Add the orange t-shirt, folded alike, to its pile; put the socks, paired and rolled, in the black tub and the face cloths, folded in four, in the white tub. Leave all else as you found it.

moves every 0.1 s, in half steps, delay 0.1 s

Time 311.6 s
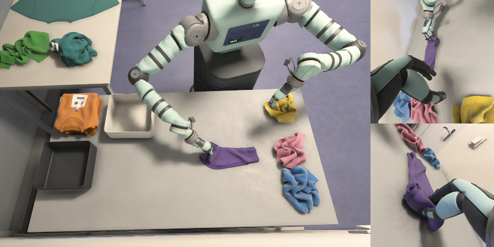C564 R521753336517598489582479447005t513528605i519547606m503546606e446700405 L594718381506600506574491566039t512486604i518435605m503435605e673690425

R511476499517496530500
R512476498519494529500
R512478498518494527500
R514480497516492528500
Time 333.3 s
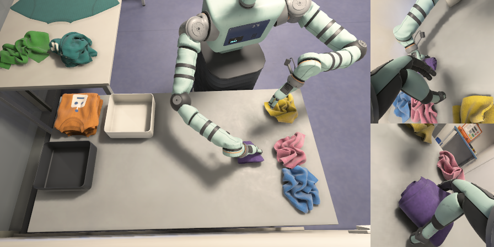C564 R565758335500600500599500513080t513483600i518595601m504595602e491710380 L595718381506600506574492566039t512486604i518435605m503435605e673690425

Rt500505501i500496501m500498500
Rt500502501i500498501m500499501
Rt500503502i500495502m500495501
Ri500497502m500496502
Rt500504502i500496502m500496501
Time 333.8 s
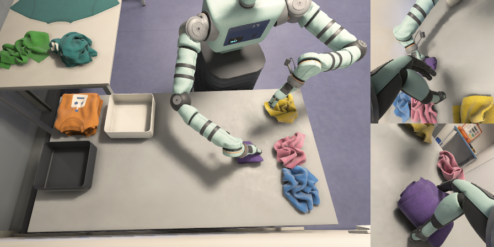C564 R565758335500600500599500513080t513487602i518591603m504592604e491710380 L595718381506600506574492566039t512486604i518435605m503435605e673690425

Rt500504501i500499500m500499500
Rt500510503i500495502m500497501
Rt500515504i500491503m500495501
Rt500516503i500490502m500492500
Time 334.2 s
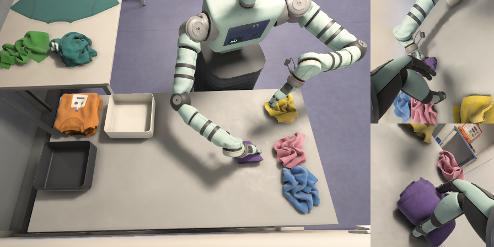C564 R565758335500600500599500513080t513493604i517585605m504587605e491710380 L595718381506600506574492566039t512486604i518435605m503435605e673690425

Rm500494500
Rt500508501m500496500
Rt500505500i500499499m500497500
hold
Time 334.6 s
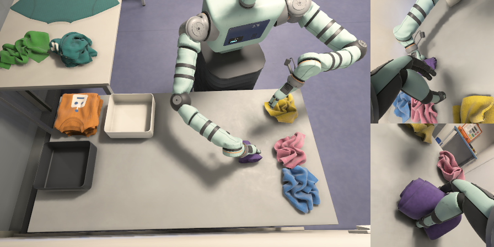C564 R565758335500600500599500513058t513507607i517574608m504581606e491710380 L595718381506600506574492566039t512486604i518435605m503435605e673690425

Rt500503500i500501499
Ri500501499m500499500
Rt500502500i500501499
Ri500502499
Ri500502499
Ri500502499m500499500
Ri500502499
Rt500502500i500502499
Ri500503499
Ri500503499
Ri500503499
Ri501503499
Ri501503499
R499492503i500503499
R499480503i500503498
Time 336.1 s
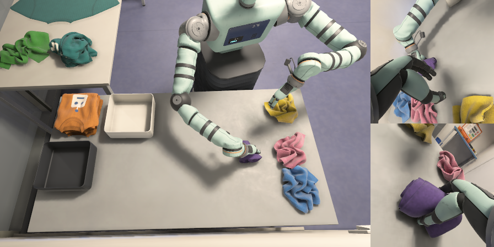C564 R565758335500600500599500513051t513510607i517570608m504578605e491710380 L595718381506600506574492566039t512486604i518435605m503435605e673690425

R499468503500502500500
R498464501
R497464502500502500500t500502499i500501499m500499500
R497466502500502500500i500499500m500498500
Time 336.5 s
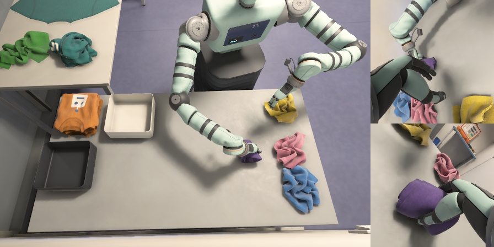C564 R565752335500600500599500512051t513511607i517572607m504578605e489707379 L595718381506600506574492566039t512486604i518435605m503435605e673690425

R497468502500502500500t500502499i500498500m500497500
R495468503500504500500t500503499i500496500m500496500
R495468503500506500500t500504499i500495499m500495500
R492468502500514500500t501510497i500490498m500490499
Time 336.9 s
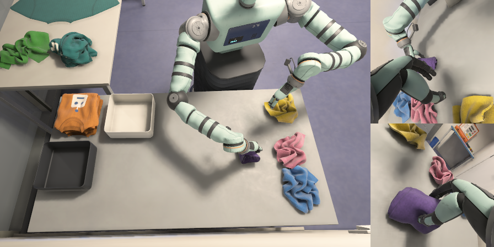C564 R564746335500600500599500510047t513514606i517571607m504575605e487705379 L595718381506600506574491566039t512486604i518435605m503435605e673690425

R492470502500522500500t501509498i500491498m500490499
R489474501500522500500t500496500i501499500m500498500
R492484502t499494500i501502500m500501500
R497494502t499492501m500500501
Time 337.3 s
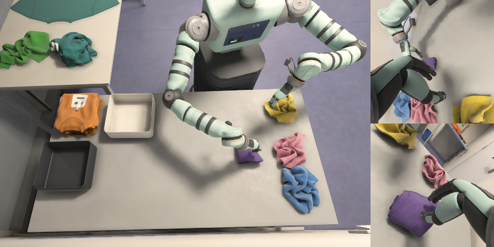C564 R563740335500600500600500497029t514521604i517562605m504566605e483702379 L594718381506600506574492566039t512486604i518435605m503435605e673690425

Ri500502500m500498500
hold
R499496503
hold
Rt500497500i500503500m500503500
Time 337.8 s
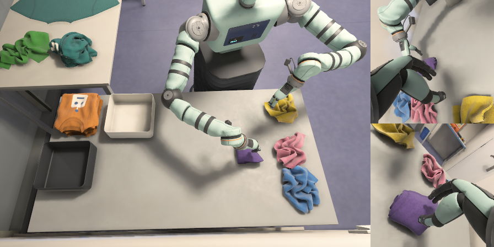C564 R562739335500600500600500496039t513513605i518565605m504566605e482701379 L594718381506600506574491566039t512486604i518435605m503435605e673690425

R504498502500496500500t500493500i500507500m500507500
R508498502500492500500t500497500i500503500m500503500
R508500502500490500500t500493500i500506500m500506500
R505500501500490500500t500497500i500502500m500502500
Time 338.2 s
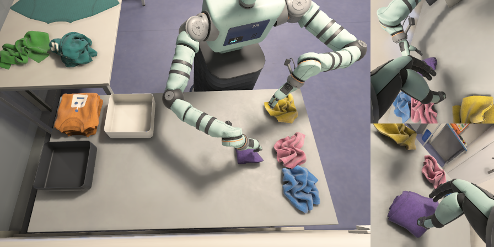C564 R563740335500600500600500501049t512509605i518570605m504570605e484702378 L595718381506600506574491566039t512486604i518435605m503435605e673690425

R506500503500490500500t500492500i500507500m500507500
R506502503498492501500t500497500i500502500m500503500
R504504502500492500500t500493500i500507500m500507500
R503506501500490500500t500497500i500504500m500503500
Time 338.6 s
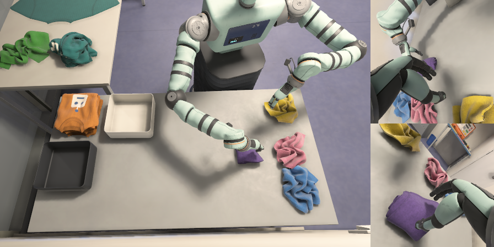C564 R565741335500600500600500508060t512503605i518575605m504576605e487702378 L595718381506600506574491566039t512486604i518435605m503435605e673690425

R501506502500490500500t500492500i500509500m500508500
R502508503500492500500t500497500i500503500m500504500
R501510502t500492499i500507499m500508500
R499514503t500496499i500503500m500504500
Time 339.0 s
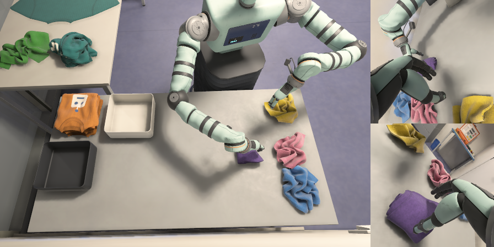C564 R565744335500600500599500513074t512496605i518583605m504583605e489704378 L595718381506600506574491566039t512486604i518435605m503435605e673690425

R499520503t501491498i500509498m500509499
R499524503t501497500i500502500m500502500
R499528503t500494497i500505497m500507498
R499532503t500499500i500501500m500501500
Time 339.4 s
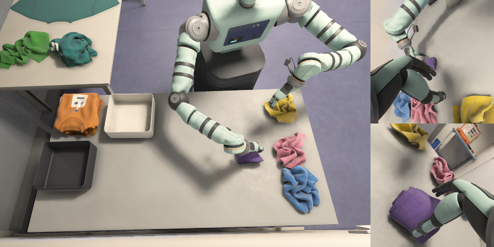C564 R565750335500600500599500513080t513489603i518589604m504589605e489707379 L595718381506600506574491566039t512486604i518435605m503435605e673690425

R501536502t500495497i500506496m500507497
R501534502t500491495i500510494m500509494
R499518503t499491495m500509495
Rt498493497
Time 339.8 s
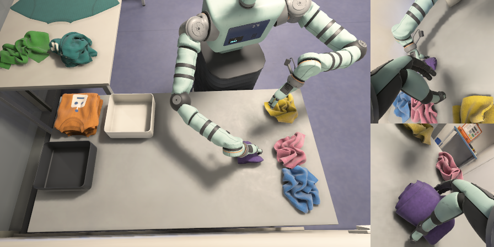C564 R565757335500600500599500513080t512481599i518598599m504598600e491710380 L595718381506600506574491566039t512486604i518435605m503435605e673690425

Rt499497499m500502499
Rt500499499
Rt501501500i500496503m500496503
Rt501505502i500494503m500495503
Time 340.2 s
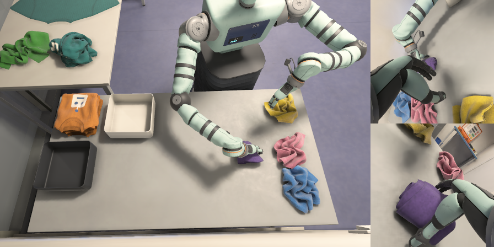C564 R565757335500600500599500513080t512479598i518600598m504600599e491710380 L595718381506600506574492566039t512486604i518435605m503435605e673690425

Ri500495503
Rt501504502
hold
hold
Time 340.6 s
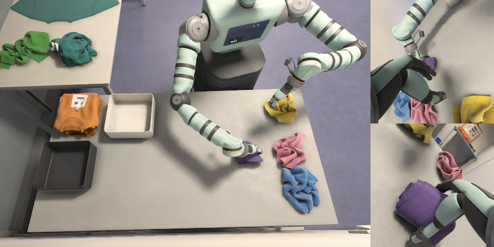C564 R565757335500600500599500513080t513484600i518595601m504595602e491710380 L595718381506600506574492566039t512486604i518435605m503435605e673690425

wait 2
Rt500499499
Rt500503502i500496503m500495503
hold
Ri500495503m500495503
Rt500504501m500499500
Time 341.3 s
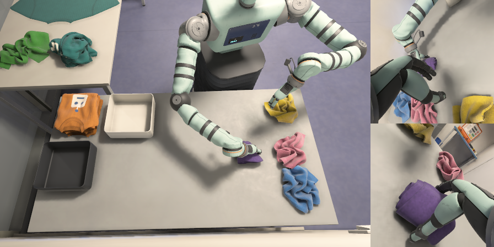C564 R565757335500600500599500513080t513486602i518591603m504591605e491710380 L595718381506600506574492566039t512486604i518435605m503435605e673690425

Rt500509503i499493503m500497501
R499494503t500516504i499489503m500494501
Rt500520504i499486503m500492501
Rt500518503i500489503m500493501
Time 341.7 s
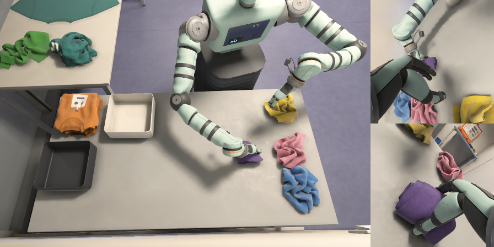C564 R565756335500600500599500513071t513500606i517581606m504586606e491710380 L595718381506600506574492566039t512486604i518435605m503435605e673690425

Rt500516502i500489501m500492500
Ri500492500m500494500
Rt500507500
Rt500505499i500497499m500497499
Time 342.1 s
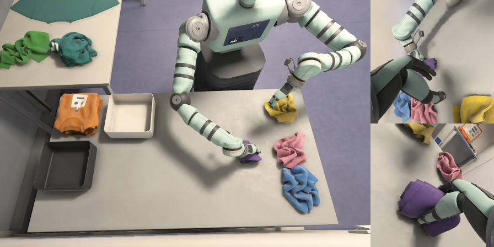C564 R565756335500600500599500513049t513513608i517570607m504578606e491710380 L595718381506600506574492566039t512486604i518435605m503435605e673690425

Rt500504498i500498499
Rt500503498i500497499m500497499
Rt500504498i500496499m500496500
Rt501514495i500484497m500483499
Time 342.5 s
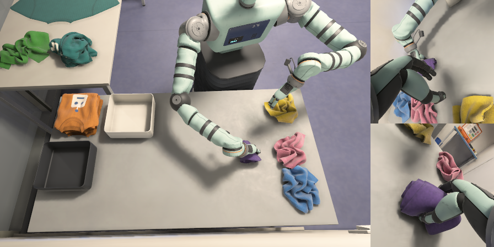C564 R565756335500600500599500513041t513518606i517567606m504575605e491710380 L595718381506600506574491566039t512486604i518435605m503435605e673690425

Rt501516495i500483497m500483499
Rt501515495i500485497m500485498
Rt500511496i500490497m500491498
R498496501t500510497i500491498m500493499
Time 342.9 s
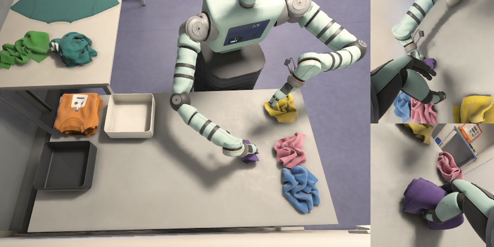C564 R565756335500600500599500513015t514528602i517555604m504558604e491710380 L595718381506600506574492566039t512486604i518435605m503435605e673690425

Ri500491498
R501496502t500510497i500491498m500495500
Rt501511496i500490497m500495499
R499496503t501512496m500495499
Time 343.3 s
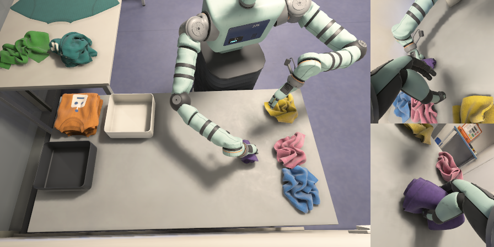C564 R565756335500600500599500513014t514528603i518553604m504555604e491710380 L595718381506600506574492566039t512486604i518435605m503435605e673690425

Rt501513496i500490497m500495499
hold
Ri499490497m500495499
hold
Rt500514495i499489497
Rm500495498
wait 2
R499486503
R499472503
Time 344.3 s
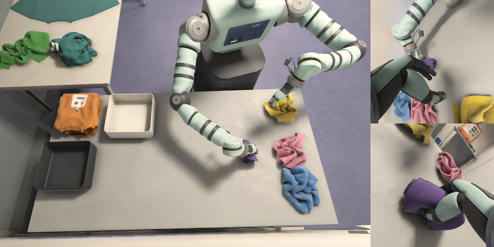C564 R565756335500600500599500513012t514528603i517552605m503554604e490709380 L595718381506600506574492566039t512486604i518435605m503435605e673690425

R499466503
R499468503500502500500t501515495
R498468501
R497468502
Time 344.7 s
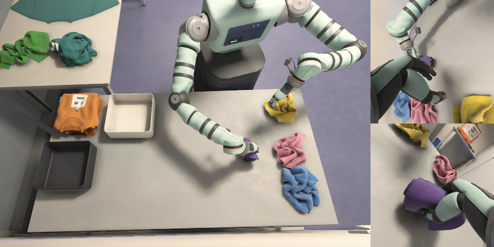C564 R565750335500600500599500512012t514528603i517552605m503553604e489707379 L595718381506600506574492566039t512486604i518435605m503435605e673690425

R497468502500502500500i500489496m500494498
R497470502
R497470502500502500500
R495470503499504498500
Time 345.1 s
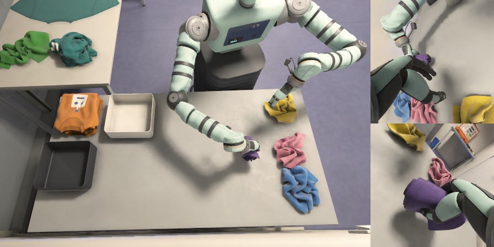C564 R564743335500600500599500511012t514528603i518552605m503553604e487703378 L595718381506600506574491566039t512486604i518435605m503435605e673690425

R495470503499512498500
R492472502500520500500
R487472501500524500500
R484472500500524500500
